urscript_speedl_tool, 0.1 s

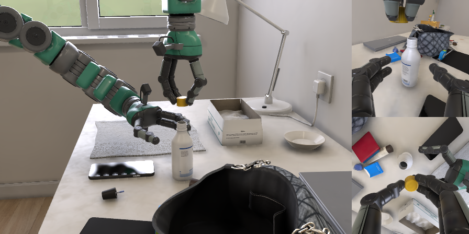R 12 209 797, 1 100 0, -80 0 60, 18, tips 0 -18 145, 12 16 146, -12 18 146. L -18 300 804, 59 17 -79, -80 0 -60, 72, tips 0 45 146, 12 -44 147, -12 -44 147. Camera 390, 0 30 95, 100 2 0

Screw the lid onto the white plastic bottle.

speedl(in_tool([0.017, 0.008, 0.036, 0.00, 0.01, -1.16]), a=5) # right
rq_move(249) # right
set_thumb([0.000, 0.000, 0.000]) # right
set_index([0.000, 0.000, 0.000]) # right
set_middle([0.000, 0.000, 0.000]) # right
speedl(in_tool([0.000, 0.000, 0.000, 0.00, 0.00, 0.00]), a=5) # left
rq_move(109) # left
set_thumb([0.000, 0.000, 0.000]) # left
set_index([0.000, 0.000, 0.000]) # left
set_middle([0.000, 0.000, 0.000]) # left
